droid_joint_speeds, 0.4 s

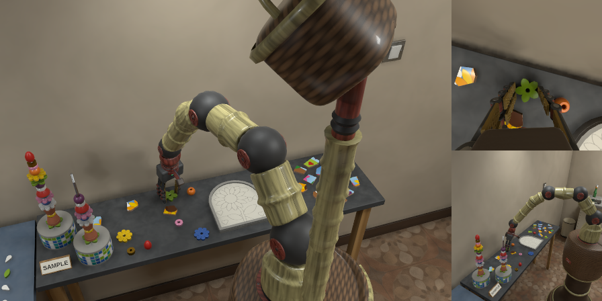R joints 38 40 44 60 1 25 -1, 587 -434 764, 15 -11 -98, -61 -79 0, 52. Torso joints 265. Base. Camera -21 705 2047, 24 -73 -64, -95 -30 -1

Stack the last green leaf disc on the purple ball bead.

[-0.07, -0.21, 0.00, 0.14, -0.02, 0.07, 0.06, 0.67, 0.000, 0.000, 0.000, 0.000]
